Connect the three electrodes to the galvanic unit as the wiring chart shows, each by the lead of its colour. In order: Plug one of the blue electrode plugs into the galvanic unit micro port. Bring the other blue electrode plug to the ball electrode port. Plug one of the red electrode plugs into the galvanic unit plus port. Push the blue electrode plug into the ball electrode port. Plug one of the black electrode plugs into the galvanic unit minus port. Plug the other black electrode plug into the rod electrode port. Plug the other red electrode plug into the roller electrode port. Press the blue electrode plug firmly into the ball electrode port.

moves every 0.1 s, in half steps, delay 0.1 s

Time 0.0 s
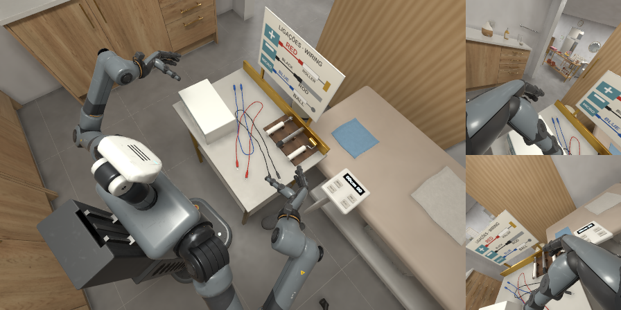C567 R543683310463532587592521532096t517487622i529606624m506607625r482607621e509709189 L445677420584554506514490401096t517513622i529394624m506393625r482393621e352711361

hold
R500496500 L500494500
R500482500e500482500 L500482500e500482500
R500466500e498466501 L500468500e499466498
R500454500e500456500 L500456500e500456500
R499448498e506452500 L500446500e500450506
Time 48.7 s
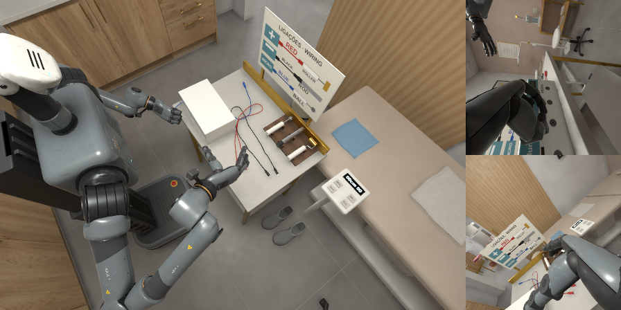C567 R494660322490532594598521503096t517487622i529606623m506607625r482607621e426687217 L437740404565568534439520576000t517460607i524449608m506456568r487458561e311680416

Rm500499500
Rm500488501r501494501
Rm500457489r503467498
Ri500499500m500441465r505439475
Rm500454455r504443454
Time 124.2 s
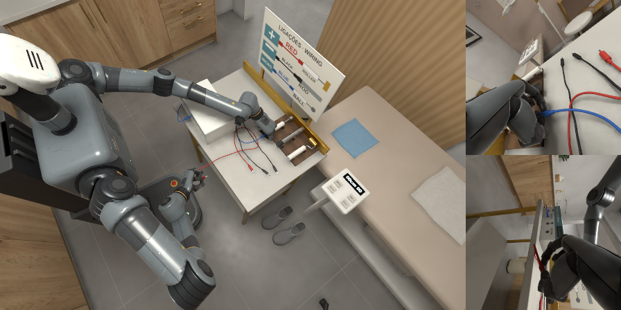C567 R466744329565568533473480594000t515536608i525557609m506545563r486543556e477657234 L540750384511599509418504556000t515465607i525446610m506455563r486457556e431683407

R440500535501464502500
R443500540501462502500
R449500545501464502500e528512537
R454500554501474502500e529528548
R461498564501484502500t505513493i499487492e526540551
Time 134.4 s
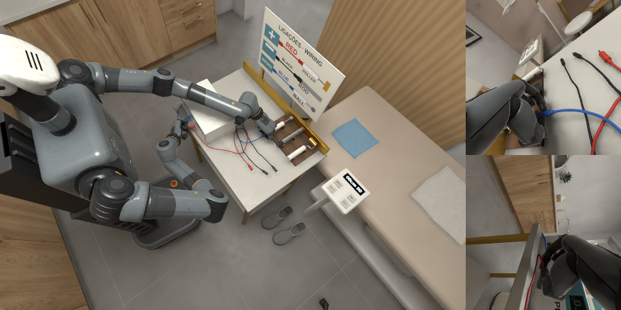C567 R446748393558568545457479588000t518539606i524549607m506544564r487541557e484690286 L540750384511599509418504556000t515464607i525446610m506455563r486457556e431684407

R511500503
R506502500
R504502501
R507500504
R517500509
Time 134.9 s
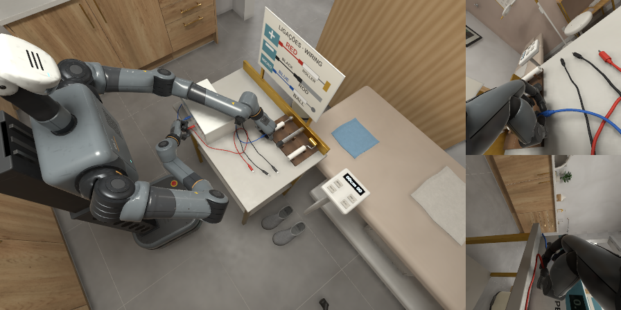C567 R446748392558568544457479588000t518539607i524549608m506545563r486543556e484690286 L540750384511599508418504556000t515465607i525446610m506455563r486457556e431684407

R525500513
R525500513
hold
hold
R516500505
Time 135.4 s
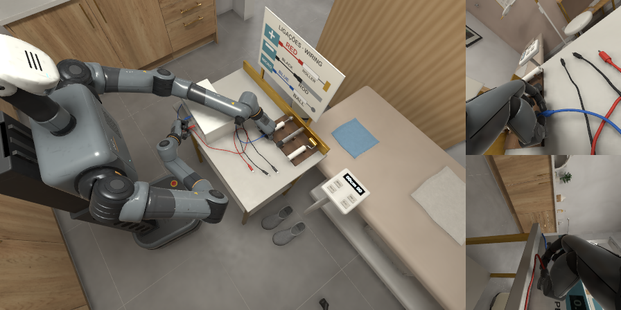C567 R446748393558568545457479588000t517538607i524549607m506545563r486543556e484690286 L540750384511599509418504556000t515464607i525446610m506455563r486457556e431684407

R511500501
R509502501
R511502503
R519500509
R527500515e508488506
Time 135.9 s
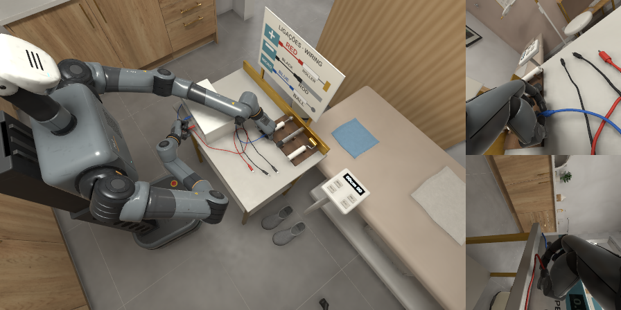C567 R447748392558568544457479588000t517538607i524548607m506545563r486543556e484690285 L540750384511599509418504556000t515465607i525446610m506455563r486457556e431684407

R529500514e507488508
hold
hold
R521502508
R516502504
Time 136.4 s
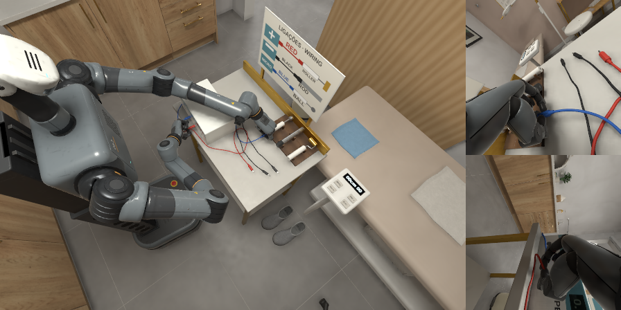C567 R447748393558568545457479588000t517538606i524548606m506545563r486543556e484689286 L540750384511599509418504556000t514464607i525446610m506455563r486457556e431683407

R514502504
hold
R524500511
R532500517
R534500517
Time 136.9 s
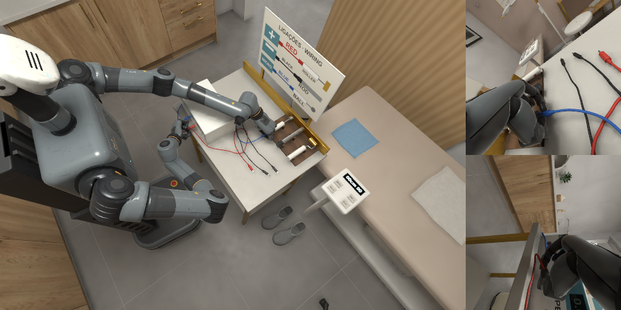C567 R447748393557569545457479588000t517538606i524548606m506545563r486543556e484690286 L540750384511599509418504556000t514464607i525446610m506455563r486457556e431684407

L505504503
hold
hold
R528500510
R528502508
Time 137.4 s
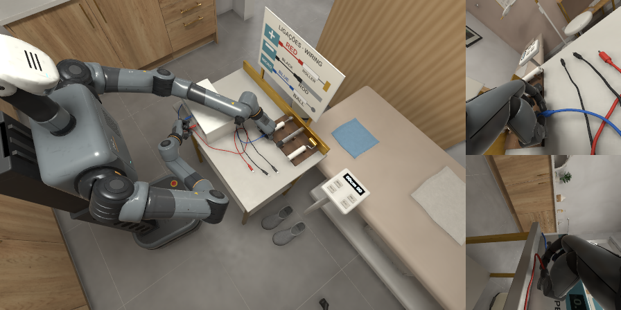C567 R448748393558568545457479588000t517538606i524548606m506545563r486543556e485689286 L540750384511599509418504556000t514464607i525446610m506455563r486457556e431684407

R528502508
R528500508
hold
hold
R521500508
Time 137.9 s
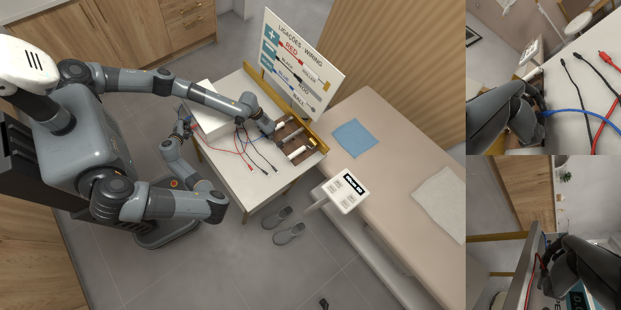C567 R449748393558568545457479588000t517539606i524548607m506545563r486543556e485689285 L540750384511599509418504556000t514464607i525446610m506455563r486457556e431684407

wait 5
R509500501i500495498 L504504501t506484492i499515489
R498498499500500500500t501505498i500498499m500499502r500499502 L502504501t502493497i499507496
R493496498t501497500i501507501m500499506r500498506 L495504497502504499500t500501500i500499500
R495494497t500490502i501514502m500500508 L486502494503506497500
R495490497t500489501i501516502m500500509r500497507 L473506485506510492500t500502500i500498500
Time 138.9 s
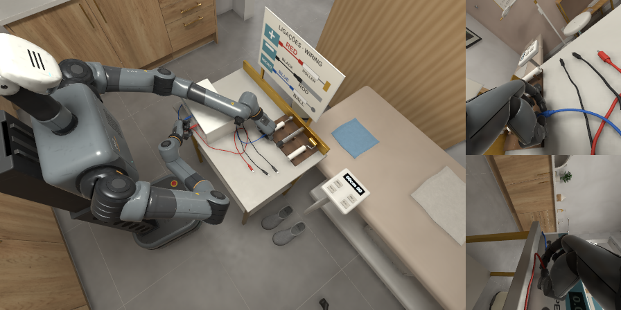C567 R448748392558568544457479588000t517538607i524551607m506544567r487541560e484690285 L540750383512599509419505558000t514466607i525445610m506455563r486457556e430684408

R495490497t500491501i501513501r500499505 L464510480507512489500t500502500i500498500
R495490497i500505500r500500504 L469508482505512490500t500504500i500497499
R495486497t500499500 L480506489504508493500t500504500i500497499
R493470496i500499500 L492504494t500502500
R490456495i500499500e511482503 Lt501499500i500497500m500501504r500501503
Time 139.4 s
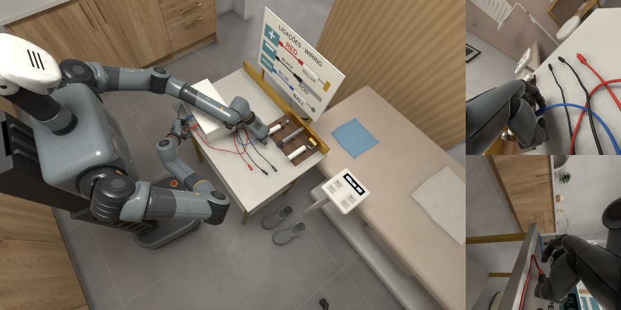C567 R447744392558568545457479588011t517528608i526566609m506544574r487540566e485689284 L533752380521597513424508565005t514470607i525441609m506455563r486457556e423689415

R489456493e512480505 Lt502497500i500498500m500500506r500502506
R492466494 Li500499500m500500506r500502508
R495482497 Lt502499500m500500506
Lm500501505r500500505
Lm500501504r500500503
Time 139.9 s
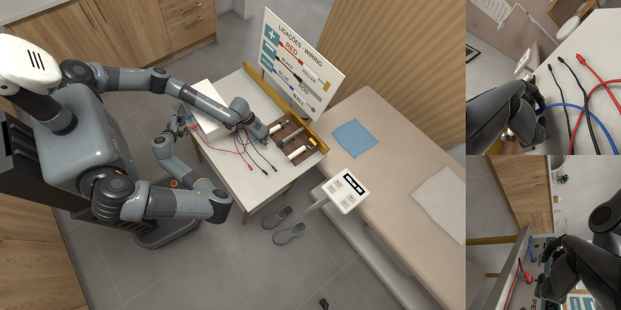C567 R445736390558568545457479588010t517528608i526565609m506544574r487541566e487685285 L533752380521597513424508565004t516468607i525439609m506456571r487460564e423690415

hold
Lm500500502
Lm500500501
R498498501
hold
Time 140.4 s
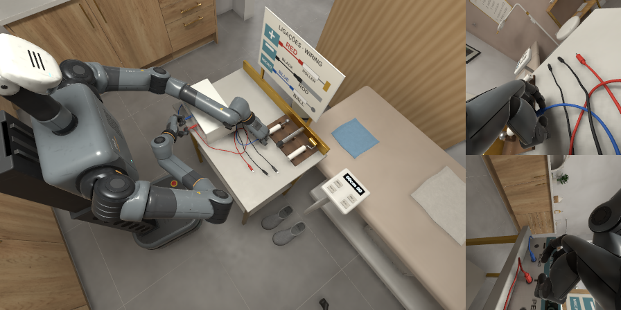C567 R445736390558568545457479588010t517528608i526565609m506544574r487541566e487685285 L534752380521597513424508565004t517468607i525439609m506456575r487460566e423689415

hold
hold
Lt500496500i499506499
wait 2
Lt501500500i500500501
Lt501499499i500502499
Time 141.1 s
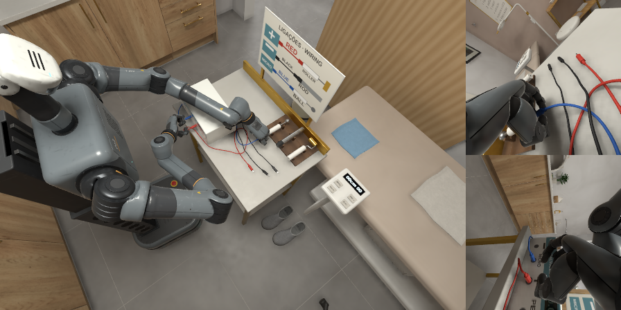C567 R444736391558568545457479588010t517528608i526565609m506544574r487541566e487685285 L534752380521597513424508565000t517465607i525444609m506456575r487460566e423689415

Lt501496498i500505497m500500497r500500497
Lt501494497i500507496
Lm500500497
Lt501494498i500506498m500500497r500500497
Lt501494498m500500497
L507498504i500505497m500500497r500500497
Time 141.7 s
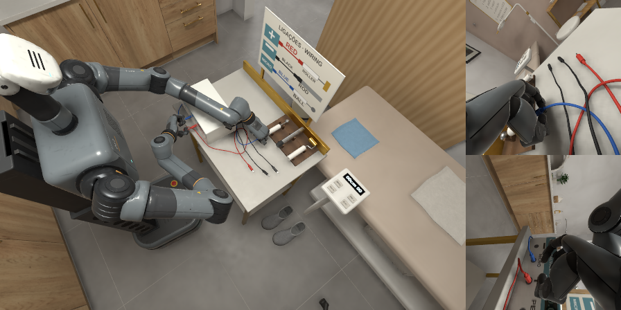C567 R444736391558568545457479588010t517528608i526565609m506544574r487541566e487685285 L534752380521597513424508565000t517463606i524447608m506456571r487460563e423689415

L521498514t501494498i500505497m500500497r500500497
L524500516m500500497
L514500510m500500497r500499497
Li500504498m500500497
Lt501495498i500505498m500499498
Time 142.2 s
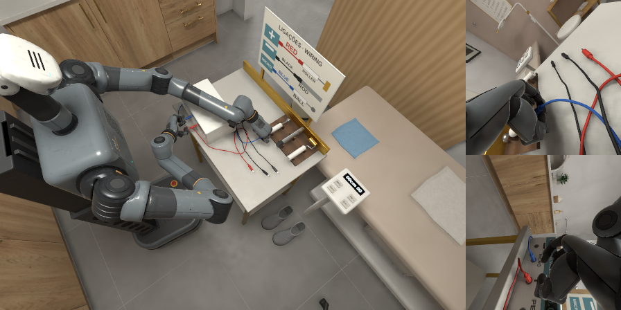C567 R445736390558568545457479588010t517528608i526565609m506544574r487541566e487685285 L537752382521597513424508565000t518460606i524450607m506456566r487459559e426688412

Lm500499498r500499499
Lt501496499i500503499m500499500r500499500
Lt500502500i500496500m500501505r500500503
Lt500508501i501489501m500502508r500501505
Lt500511501i501487501m500500506r500501505
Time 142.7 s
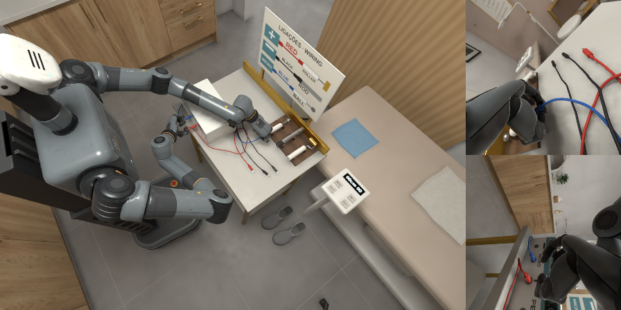C567 R444736390558568545457479588010t517528608i526565609m506544574r487541566e487685285 L537752382521597513424508565000t517461606i524448608m506456566r487458559e426687412

Li501489501m500500506r500500506
Li501495501m500500505r500501505
hold
Lm500500503
L501498498
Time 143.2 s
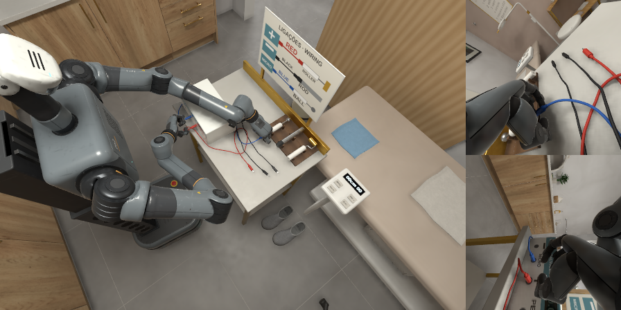C567 R444736390558568545457479588010t517528608i526565609m506544574r487541566e487685285 L537752382521597513424508565008t517471607i526436609m506457575r487460566e426687412

L503492497499498502500m500499502
L504486499497496505500m500499500
L504484499497496505500m500500499
L504486499497498503500
hold
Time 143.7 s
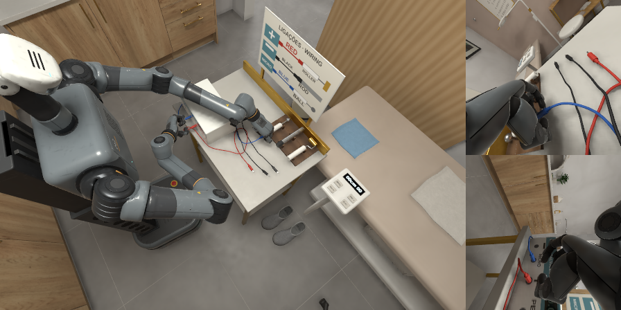C567 R445736390558568545457479588010t517528608i526565609m506544574r487541566e487685285 L538749382517598511423506563009t517471607i525436609m506456575r487460566e427686412

hold
hold
L499504498502498499500
L501508498
L501506498501498498500
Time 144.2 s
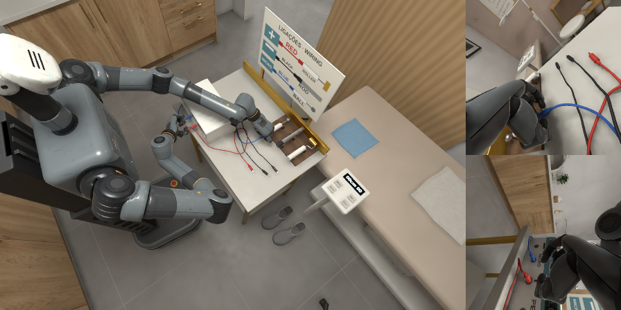C567 R444736391558568545457479588010t517528608i526565609m506544574r487541566e487685285 L538749381517598512422506562009t517471607i525436609m506456575r487460566e427686412

L500502500
hold
hold
Lt500498500i500503500
Lt500495500i500505500
Li500505500
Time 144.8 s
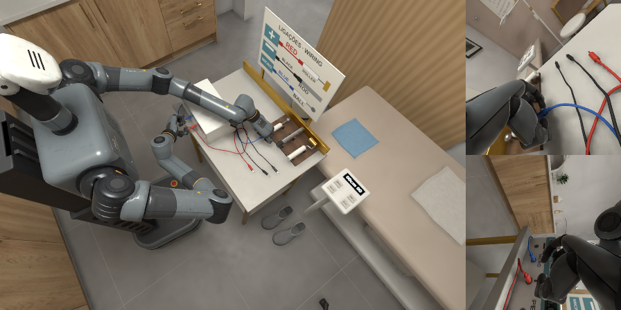C567 R444736391558568545457479588010t517528608i526565609m506544574r487541566e487685285 L538750381518598512422507562008t517471607i525437609m506456575r487460566e427687411

Li500505500
Lt500503500i500505500
Li500505500
Lt500502500i500501500
Lt501494498i500504497m500500499r500500499
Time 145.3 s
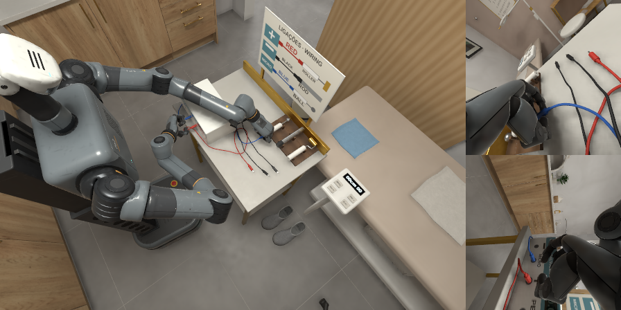C567 R444736391558568545457479588010t517528608i526565609m506544574r487541566e487685285 L538750381518598512422507562003t517470608i525444609m506456575r487460566e427687411

Lt501488495i499508493m500500497r500500497
Lt502483493i499513491
Lt502486494m500500497r500500497
Lm500500497r500500497
Lm500500497
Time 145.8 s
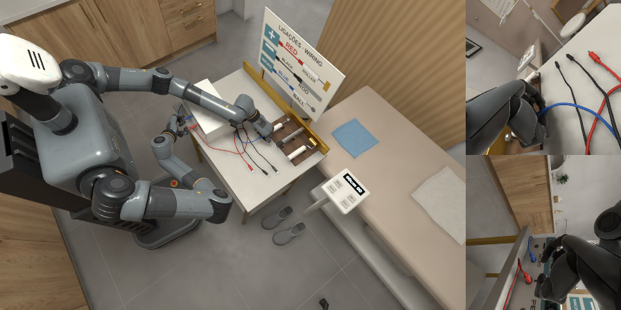C567 R444736391558568545457479588010t517528608i526565609m506544574r487541566e487685285 L538750382518598512422507562000t517466606i525446607m506456572r487460563e427687411

Lm500500497r500500497
Lm500500497r500500497
hold
L500502500503500497500m500500497r500499498
L500506500506502492500
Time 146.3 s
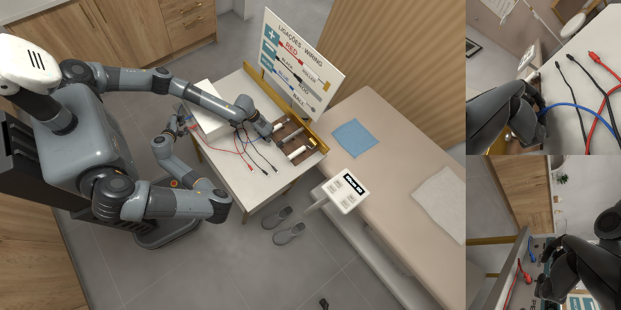C567 R444736391558568545457479588010t517528608i526565609m506544574r487541566e487685285 L538750382518597512422507562000t517466606i525446607m506456567r487460559e427687412

L501510502507502489500m500500497r500499498
L499510502507502489500
L499510502507502489500
L501512502507502489500i499512493m500499499r500498499
hold
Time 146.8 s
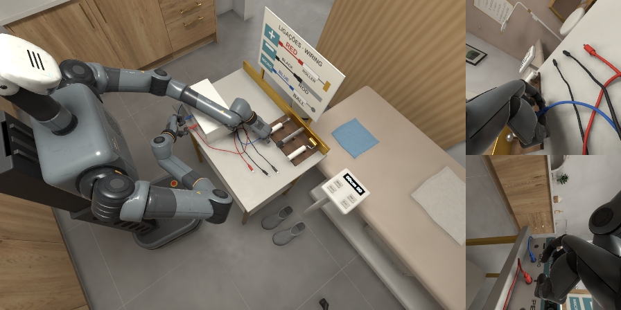C567 R444736390558568545457479588010t517528608i526565609m506544574r487541566e487685285 L538752382528594518424510564000t517465606i525446607m506456564r487459557e424690412

hold
Lt502490496i499510494
Li499510495
Lt503488495i499512493
L500502500
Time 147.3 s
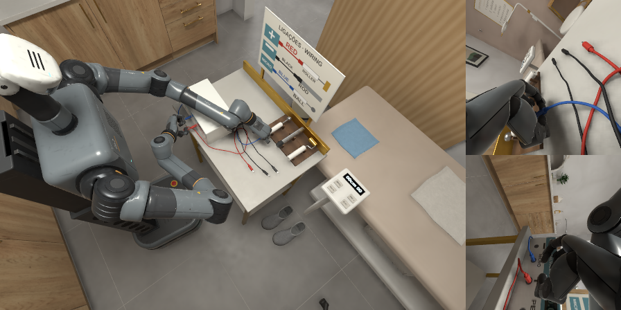C567 R444736390558568545457479588010t517528608i526565609m506544574r487541566e487685285 L538752382530594519424511564000t517466606i525446608m506455563r486457556e423691412

L500504500t503487495i499513492
L501504502
hold
L505500503
L507500504
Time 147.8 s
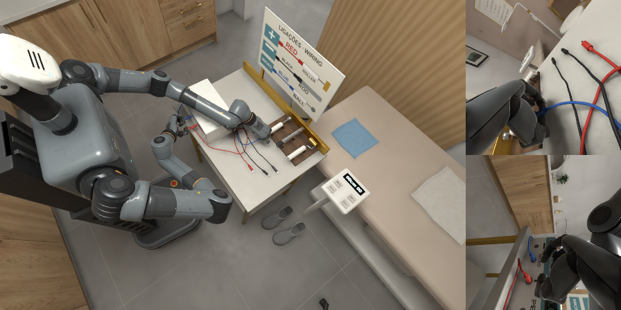C567 R444736390558568545457479588010t517528608i526565609m506544574r487541566e487685285 L538753382530594519424511564000t516465606i525447608m506455563r486457556e423691412

L508498506
L506496505
L506498505
L506500505
L505500503t503489496i499511494
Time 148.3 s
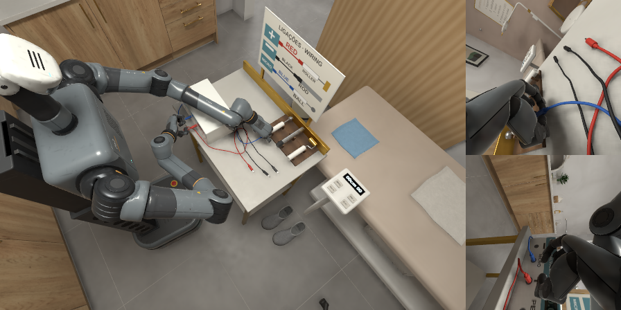C567 R444736391558568545457479588010t517528608i526565609m506544574r487541566e487685285 L540752384530594519424511564000t516465606i525447608m506455563r486457556e424690412

L504498501t503493498i500507496
Lt503492498i500508496
L503500503t502490497i499510494
Lt502488495i499511493
Lt503487494i499512492
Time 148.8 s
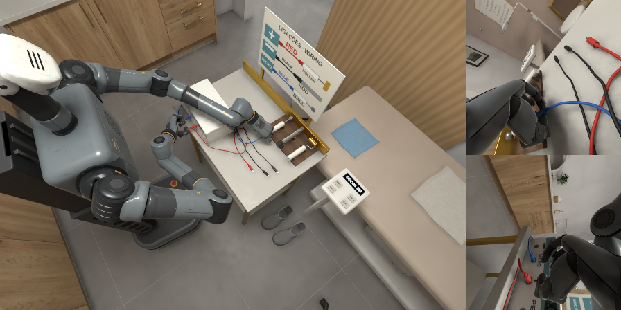C567 R444735390558568545457479588010t517528608i526565609m506544574r487541566e487685285 L541752384530594519424511564000t517466606i525447608m506455563r486457556e425689411

L500500500t503486494i499513491
hold
Li499513492
hold
L500500500
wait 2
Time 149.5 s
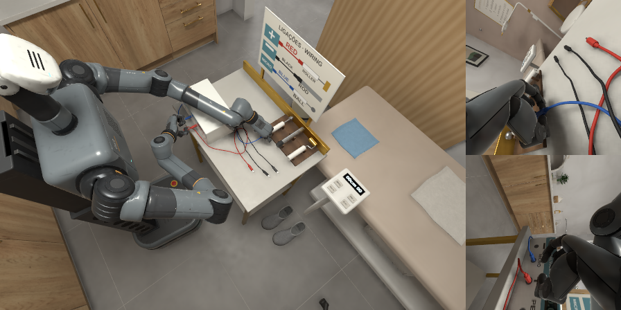C567 R444736390558568545457479588010t517528608i526565609m506544574r487541566e487685285 L540752384530594519424511564000t517466606i524447608m506455563r486457556e425690411

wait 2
Lt502494498i500506497
Lt500501500i500501500
Li500499500
Lt500501500i500499500
Lt500501499i500498499
Lt500503500i500497499
Lt501505502i501492500m500501505r500502504
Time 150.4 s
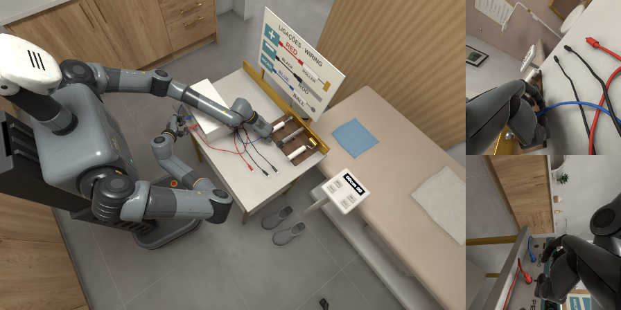C567 R444736390558568545457479588010t517528608i526565609m506544574r487541566e487685285 L540752384530594519424511564001t516468606i525445609m506455563r486457556e425690411

Lt501504501i501492500m500502507r500503506
Lt501501501i501495501m500501508r500502507
Lt500498500m500500506r500501506
L495500497m500499505r500500505
L487498491501500498500
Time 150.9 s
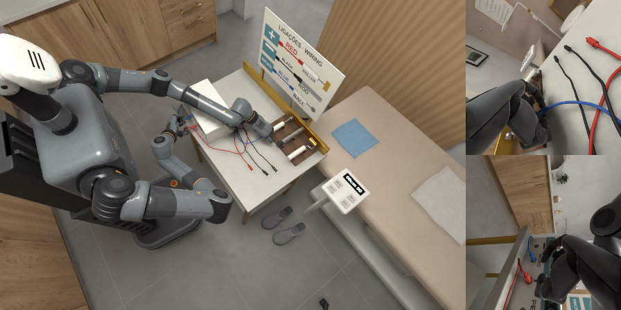C567 R444736390558568545457479588010t517528608i526565609m506544574r487541566e487685285 L540752384530594519424511564008t517471607i525437609m506457572r487459563e425690411

L478496488503502495500
L472494483505502494500
L472496483505502494500
L478498488
L485498492501502498500
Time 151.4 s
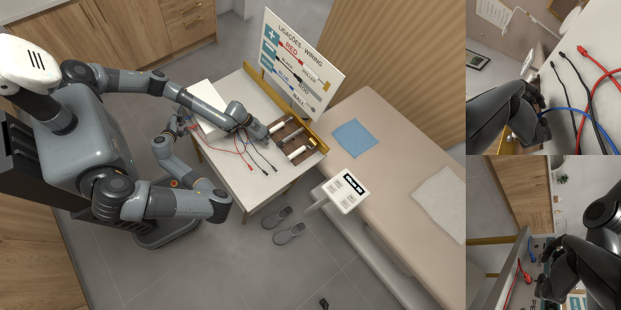C567 R444736391558568545457479588010t517528608i526565609m506544574r487541566e487685285 L535751380533592521425512565007t517470607i525437609m506456575r487459566e419694415

hold
hold
hold
Lt500501500
Lt500497500i499505500
hold
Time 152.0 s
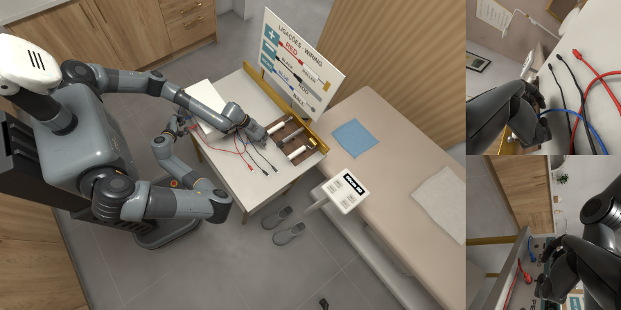C567 R445736390558568545457479588010t517528608i526565609m506544574r487541566e487685285 L533751380535591522426513566007t517470607i525437609m506456575r487459566e417695416

Lt500496500i499505500
Lt500497500i499505500
Li499505500
Lt500497500i499505500
Lt500497500i499505500
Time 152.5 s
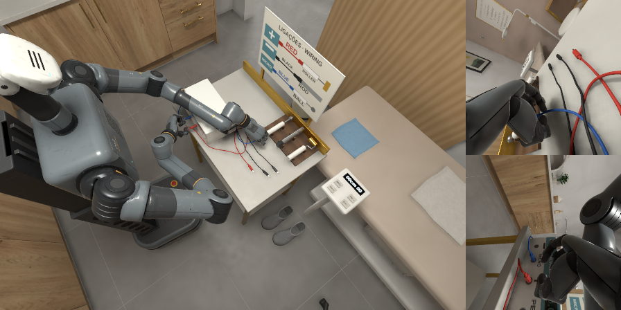C567 R444736390558568545457479588010t517528608i526565609m506544574r487541566e487685285 L533751379535591522426513566000t517466608i525445609m506456575r487459566e417695416

Lt500496500i499505499
Lt500496500i499505499
Lt500495500i499505498
Lt500499499i500501499
Lt501496498i500504497m500500499
Lt501493496i500507495m500500497r500500497
Lt501491495i499509494
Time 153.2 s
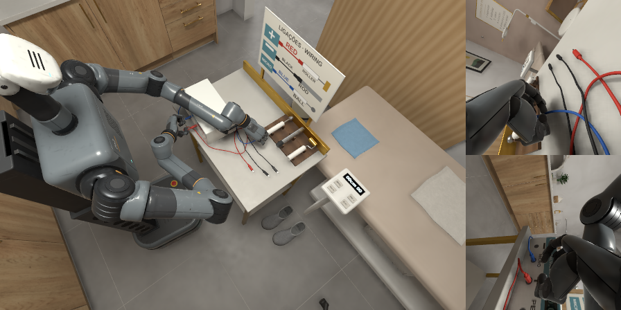C567 R444736391558568545457479588010t517528608i526565609m506544574r487541566e487685285 L533751379535591522426513566000t517463608i524449609m506456574r487459566e417695416

Lm500500497
L502500499t501492496m500500497r500500497
L510500505m500500497
L521500514m500500497r500500497
L522500516m500500497r500500497
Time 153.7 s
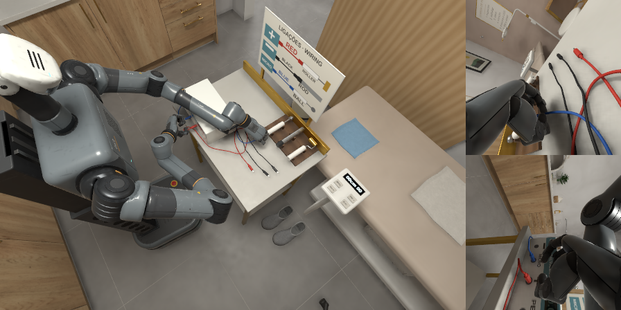C567 R444735390558568545457479588010t517528608i526565609m506544574r487541566e487685285 L534751380535591521426513566000t518462607i524450608m506456569r487459562e418695415

L517500516m500500497
L512500513m500500497r500499497
Lm500500497
Lr500499498
Lm500499498r500499499
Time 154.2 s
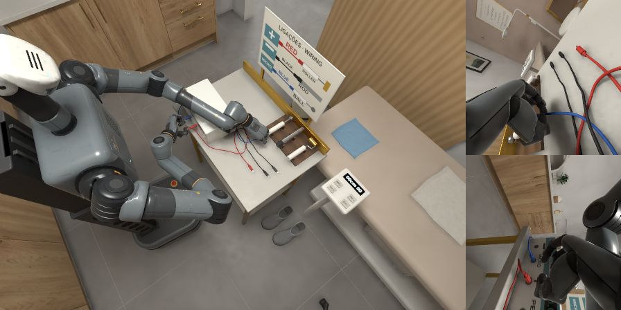C567 R444735390558568545457479588010t517528608i526565609m506544574r487541566e487685285 L536751381535591521426513566000t518462607i524451608m506456565r487458558e419694414

Lr500499499
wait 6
L503500503
L499500498t500495498i500503497m500501501r500500501
Lt500503500i501493500m500501505r500501505
R502500499 Lt500510501i502484501m500502508r500500507
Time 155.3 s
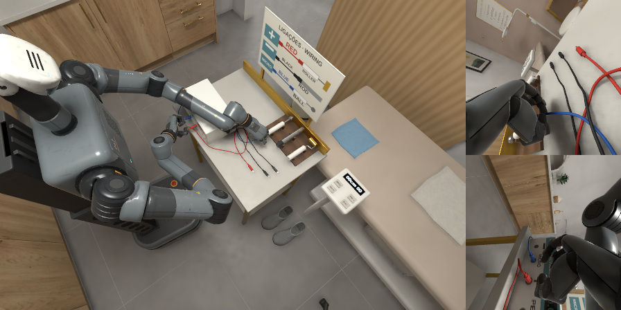C567 R444735390558568545457479588010t517528608i526565609m506544574r487541566e487685285 L535751380535591522426513566000t518462607i524451608m506455563r486457557e419694414

R505498488500506500500 L502500501t500513502i502483501m500500507r500502508
R513498473500512500500 Lt499512502i501486501m500500506r500502506
R523498451500520500500 Lt500505500i501495500m500500505
R532498434499528498500e494506452 L499496498
R541500423499532498500e493500444 L499484498i500501500
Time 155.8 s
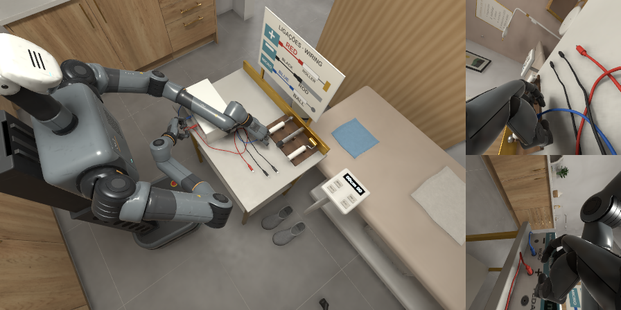C567 R447735385561568540464479591010t517528608i526565609m506544574r487541566e487686280 L536751381535591522426513566015t517475608i526432609m506456573r487460566e419694414

R548502418499534498500e491496438 L502470501
R555504418499536498500e491494436 L503458503502500499500
R561506425499536496500e490492440 L501446502503500497500
R567508433499536496500e491488450 L499426502505500494500
R572508442499536498500 L497410505506500492500
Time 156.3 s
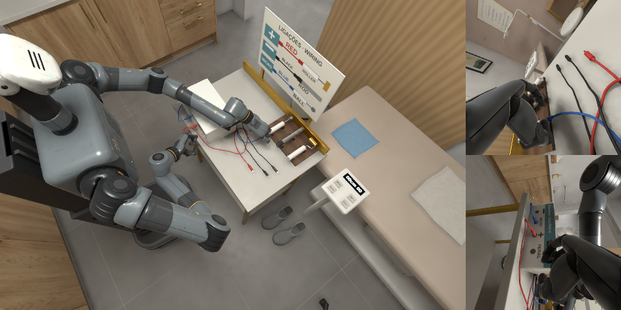C567 R462736363571568519494479598010t517528608i526565609m506544574r487541566e484685263 L536742380536591523426513566014t518475607i526433609m506457575r487460566e419692417

R577508451499536498500 L488408522506500492500
R581508456499536498500 L479414540506500492500
R586508465499536496500e500490485 L470426559507502489500
R590508473499536496500e505490496 L465438571507500489500
R592508480499536498500e505494503 L461446579506500492500
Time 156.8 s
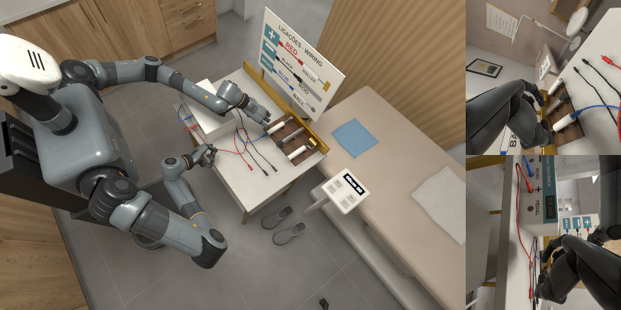C567 R483738349574567494526479594010t517528608i526565609m506544574r487541566e482681254 L532718388544585528428515567014t518475607i526433609m506457575r487460566e414686428

R593508482498536499500e504498507 L461448579506500492500
R593508484498536499500e504502513 L459448579506500492500
R592510486499534498500e506504519 L459450579506500492500
R591510489499534498500e507506523 L462448581506500492500
R591508489499534498500e508508527 L461452579506500492500
